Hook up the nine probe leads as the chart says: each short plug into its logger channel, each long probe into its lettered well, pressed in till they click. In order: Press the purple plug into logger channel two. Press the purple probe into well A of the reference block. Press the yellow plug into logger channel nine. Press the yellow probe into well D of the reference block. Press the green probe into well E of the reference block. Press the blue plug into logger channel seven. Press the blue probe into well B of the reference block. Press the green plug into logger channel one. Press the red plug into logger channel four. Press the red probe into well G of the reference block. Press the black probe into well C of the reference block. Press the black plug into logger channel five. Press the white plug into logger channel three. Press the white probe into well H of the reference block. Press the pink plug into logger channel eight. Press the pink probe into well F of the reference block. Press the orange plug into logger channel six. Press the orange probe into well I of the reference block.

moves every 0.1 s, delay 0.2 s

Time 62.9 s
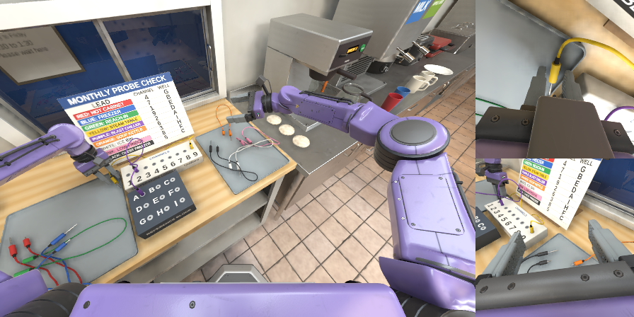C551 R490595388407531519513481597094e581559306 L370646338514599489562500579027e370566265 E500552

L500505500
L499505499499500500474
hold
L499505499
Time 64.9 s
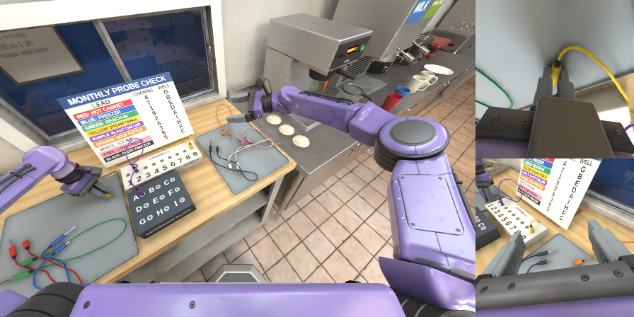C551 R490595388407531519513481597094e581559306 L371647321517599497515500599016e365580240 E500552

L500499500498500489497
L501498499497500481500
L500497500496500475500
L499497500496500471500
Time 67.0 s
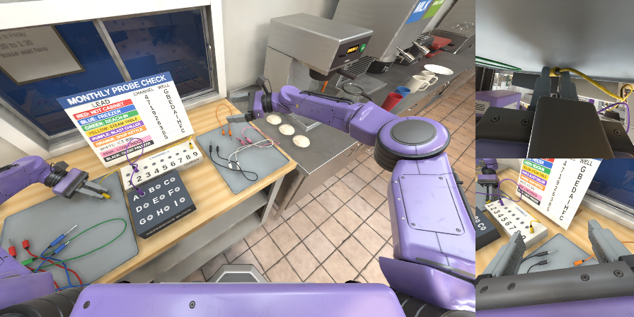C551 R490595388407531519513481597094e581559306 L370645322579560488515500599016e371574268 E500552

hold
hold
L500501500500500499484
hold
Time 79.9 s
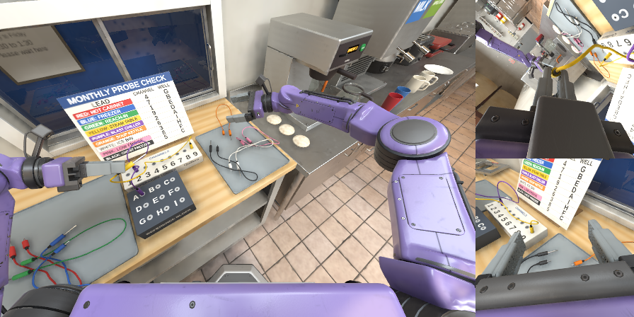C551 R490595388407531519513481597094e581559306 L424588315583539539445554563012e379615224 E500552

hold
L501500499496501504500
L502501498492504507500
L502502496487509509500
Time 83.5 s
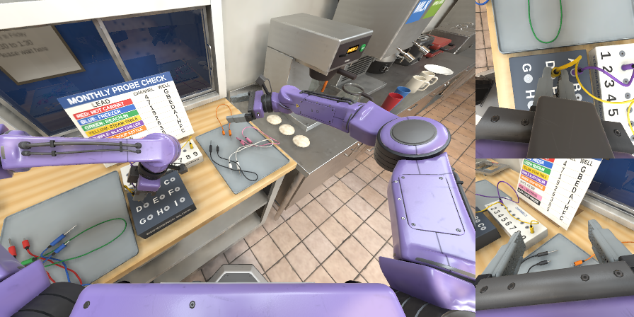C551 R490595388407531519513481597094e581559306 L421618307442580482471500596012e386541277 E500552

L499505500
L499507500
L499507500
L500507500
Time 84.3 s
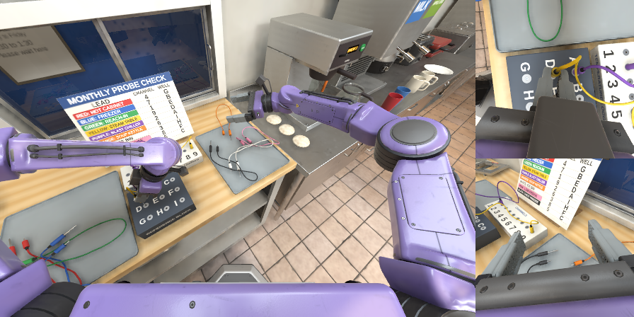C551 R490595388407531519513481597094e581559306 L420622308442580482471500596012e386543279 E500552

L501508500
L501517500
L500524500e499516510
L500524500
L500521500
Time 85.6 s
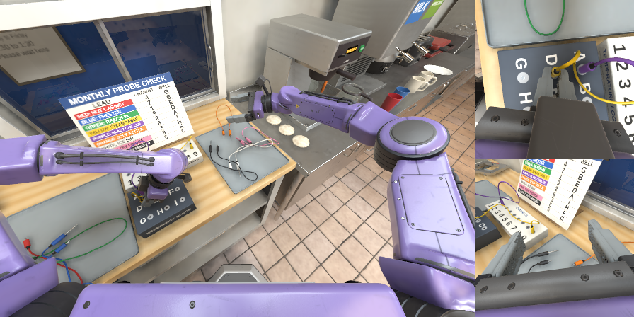C550 R490595388407531519513481597094e581559307 L420631308441579483472499596012e387548285 E500552

L499499500500500498500
L500497499
hold
hold
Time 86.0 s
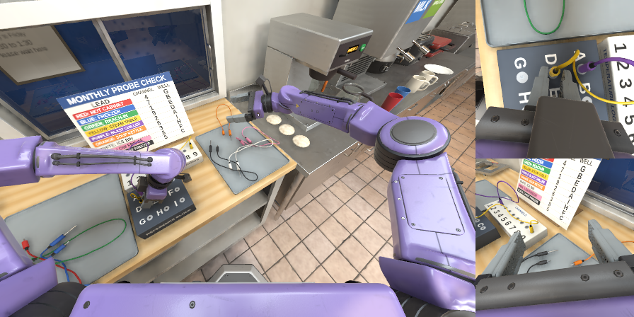C551 R490595388407531519513481597094e581559306 L420631307442580483471500596021e386548282 E500552

hold
L500500501
hold
hold
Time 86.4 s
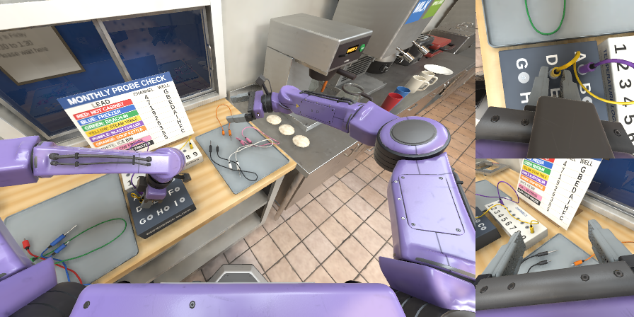C551 R490595388407531519513481597094e581559306 L421631307442580483471500596021e386548282 E500552

hold
L503496500
L506491502
L512483504
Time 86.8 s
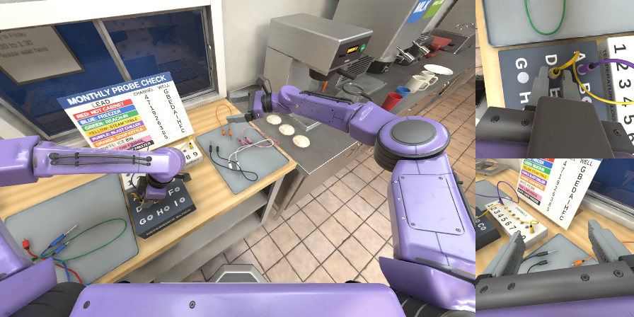C551 R490595388407531519513481597094e581559306 L421631308442580483471500596021e386548283 E500552

L515476505500499500506
L511466506501496497500
L500459506502492494500
L476464505504486490500e468501459
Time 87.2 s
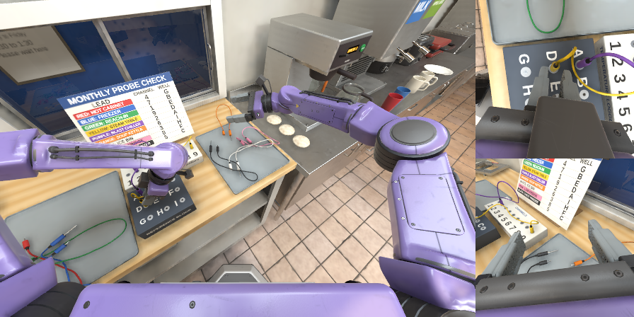C551 R490595388407531519513481597094e581559306 L425624309443580482471500596027e390542282 E500552

L452475503505480487500
L434490502506478486500
L428500500505479488500
L427509499504482491500
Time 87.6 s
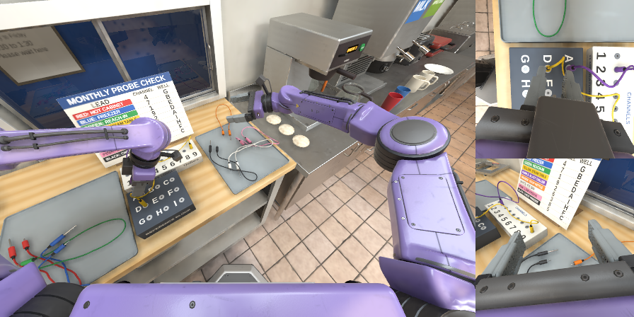C551 R490595388407531519513481597094e581559306 L412612311460589477451500587027e376547265 E500552

L430514498504484494500
L436518497503487497500
L444520496503490499500
L457518496502494501500
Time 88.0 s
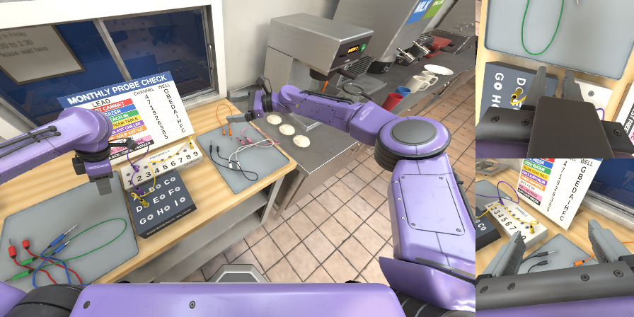C551 R490595388407531519513481597094e581559306 L390615311474593476435502576027e366567248 E500552

L471513496501496501500e498522489
L485507497
hold
hold
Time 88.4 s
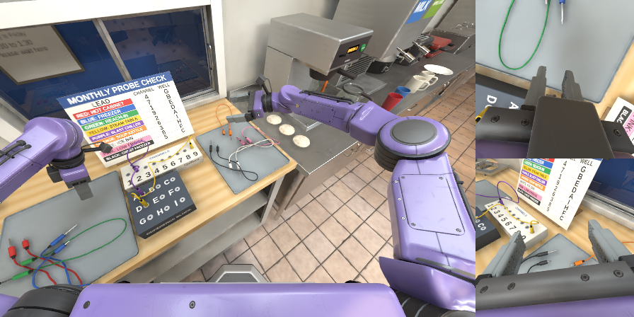C551 R490595388407531519513481597094e582559306 L376620309477594476429501571027e365578242 E500552

hold
hold
B500500501
B500500511
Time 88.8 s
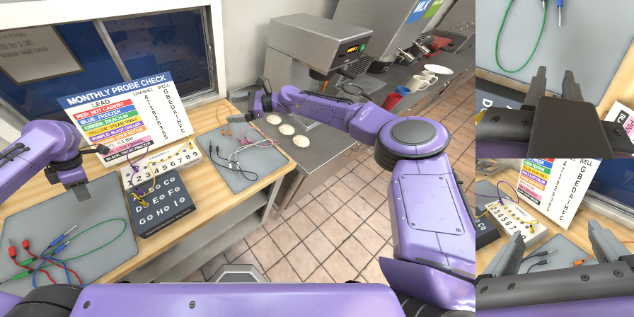C551 R490595388407531519513481597094e581559306 L375621309476594476429500571027e365578242 E500552

B500500528
R498500499 L499500499 B500500546
L497501498500500500500 B500500557
R495499499 B500500561
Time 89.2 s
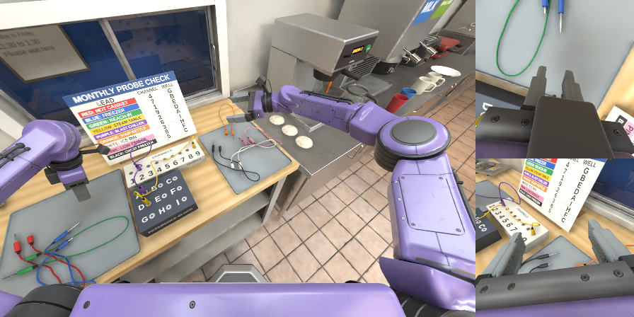C551 R490595388407531519513481597094e579559308 L374620309476594476429500571027e363578239 E500552

B500500556
R501499500 B500500543
R504500500 B500500524
L503499501
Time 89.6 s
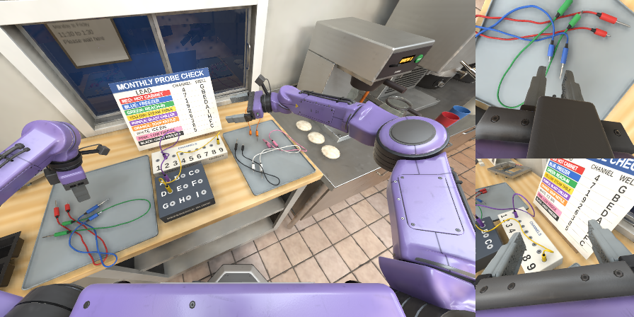C551 R490595388407531518513481597094e581559307 L375621309476594476429500571027e365578240 E500552

R504501501 L503499502
hold
R501500500
hold
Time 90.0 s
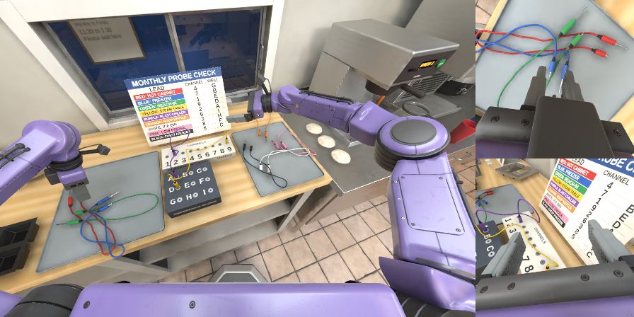C551 R490595388407531519513481597094e581559306 L375621309476594476429500571027e365578242 E500552

hold
hold
hold
L500505499504500496492
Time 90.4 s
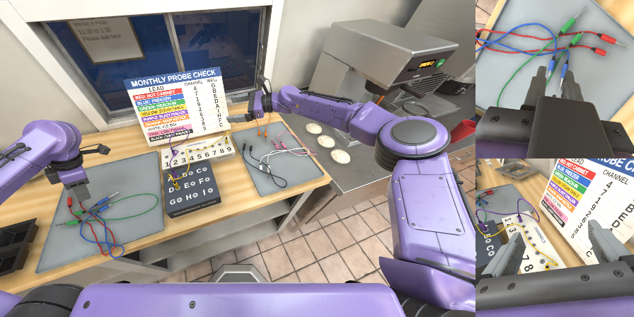C551 R490595388407531519513481597094e581559306 L375621309476594476429500571027e365577242 E500552

L499512497508500492500e502527482
L499531496512499488500e506546471
L499548497514499487500e513557468
L500553499511500490500e515553474
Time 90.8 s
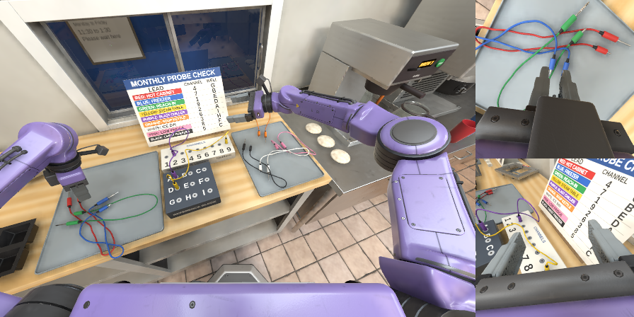C551 R490595388407531519513481597094e581559306 L375623309482597481429500571019e365586237 E500552

L501547500e514539484
L501535500e510524493
L501525500
L501516500
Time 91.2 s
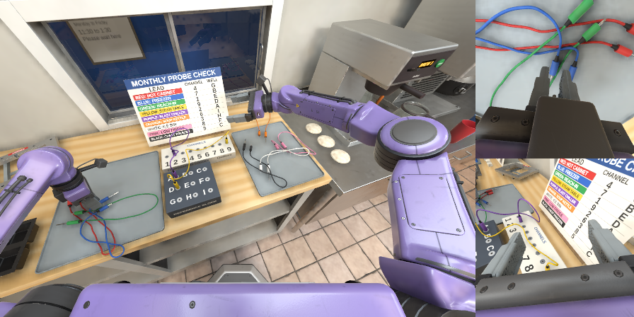C551 R490595388407531519513481597094e581559306 L375641308493599492429500570019e370601230 E500552

L500510500
L500505500
L500502500500500500481
L500500500
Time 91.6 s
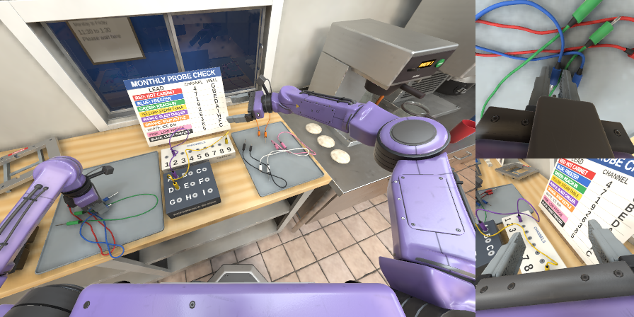C551 R490595388407531519513481597094e581559306 L375647308492599493429500571019e371604230 E500552

hold
hold
hold
hold
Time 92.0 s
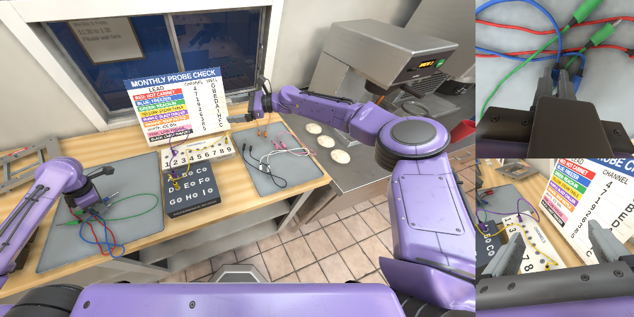C551 R490595388407531519513481597094e581559306 L375647308492599492429500570012e371604230 E500552

L500494500
L499488499500497500500
L490480498500485500500
L482476496500471500500
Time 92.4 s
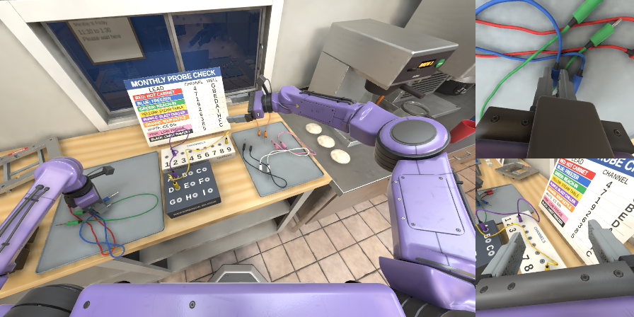C551 R490595388407531519513481597094e581559306 L374645308492599493429500570012e371603229 E500552

L475479494500459500500e494483498
L473486493500453500500e496488496
L474492490500451500500e498492494
L476495488500450500500e499494492
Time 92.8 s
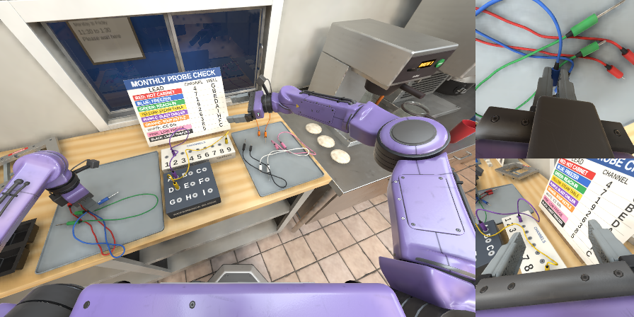C551 R490595388407531519513481597094e581559306 L367638306496599490406500533012e369597229 E500552

L479496486500450500500e501497488
L482498484500450500500e502498487
L484499482499451500500e503499484
L486500480499451500500e504500481
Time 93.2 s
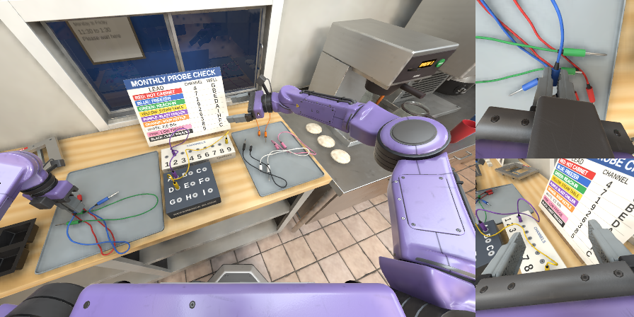C551 R490595388407531519513481597094e581559306 L360637302502600490402500479012e369595225 E500552

L489501477499450500500e506502478
L491502475500450500500e508503475
L494503473500450500500e510503472
L496504471499450500500e513505469
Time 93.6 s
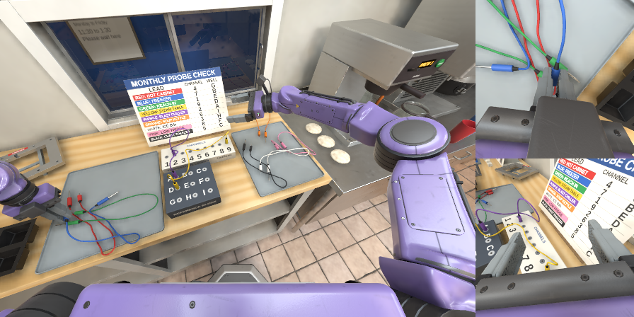C551 R490595388407531518513481597094e581559306 L355637295508599493433500426012e371596217 E500552

L499506469499450500500
L501510469499452500500
L502518473500461500500
L502524480500472500500
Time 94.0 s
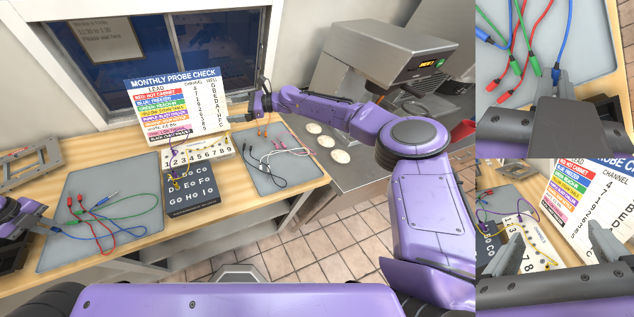C551 R490595388407531518513481597094e581559306 L354639285510599499489500401012e377598205 E500552

L502522489500484500500e513513489
L501514495
L501506499
L500502500500500500515
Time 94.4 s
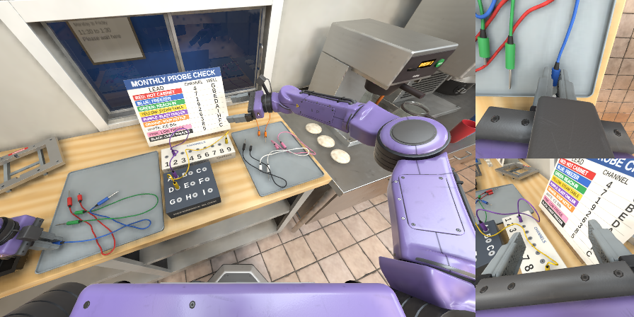C551 R490595388407531519513481597094e581559306 L354646278510599503522500402012e382602200 E500552

hold
hold
hold
hold
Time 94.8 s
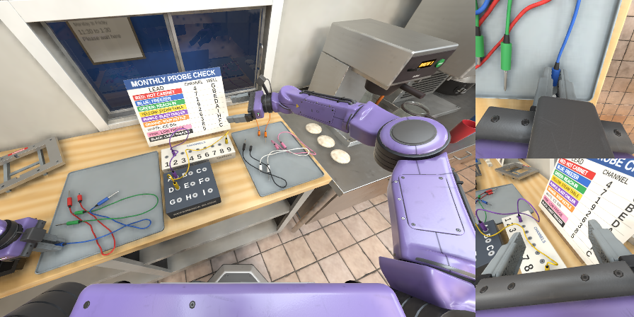C551 R490595388407531519513481597094e581559306 L354647278510599503522500403012e382602200 E500552

hold
hold
hold
hold
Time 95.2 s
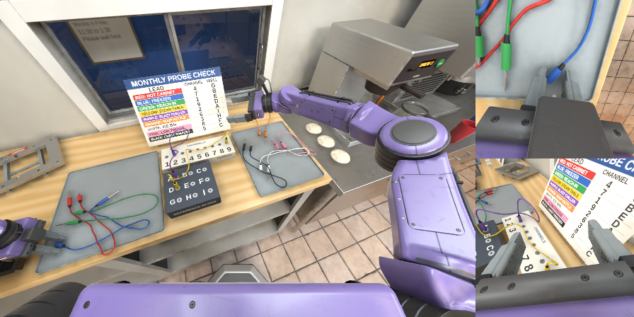C551 R490595388407531519513481597094e581559306 L354647278510599503522500403027e382602200 E500552

R506496500502498499500 L500495500
R515494501504496498500 L501488500
R533494503507494497500 L503475503498502503500
R549498504509493496500 L507464506496503507500
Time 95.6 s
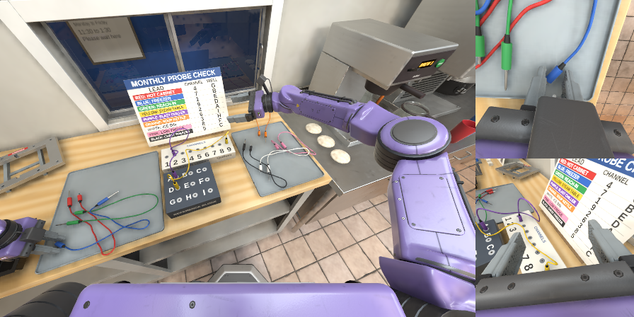C551 R492594388407531517511479597094e582558306 L354645278510599503522500403027e382601200 E500552

R561501505508494498500 L515465514493505515500
R564503506506496500500 L522473522491507521500
R560502506504499502500 L527484528491507526500e478475529
R552500506502501503500 L528489530492506528500
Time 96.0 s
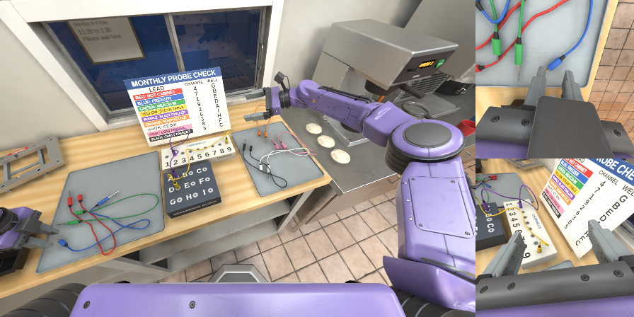C551 R511594390406532514504469595094e589560304 L358634282495600495517496402027e376592203 E500552

R538498504501503503500 L527492529494504529500
R524497502500503503500 L525494527496503529500
R512497501 L521495524498501529500
R505498500499501501500 L517496520499499529500
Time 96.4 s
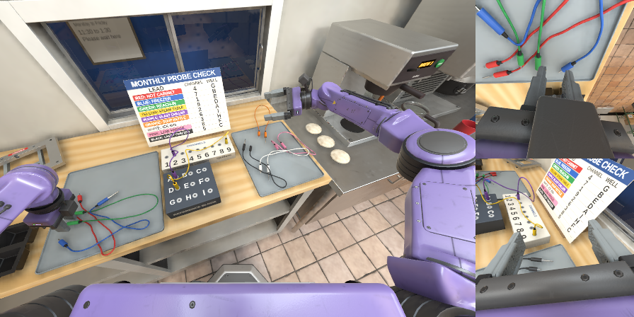C551 R526594391406529517507467594094e595562301 L368631292460591488513493401027e367582218 E500552

L510498516500498527500
L504500511501497524500
R499500500 L499503506501497517500
L497504502501498511500
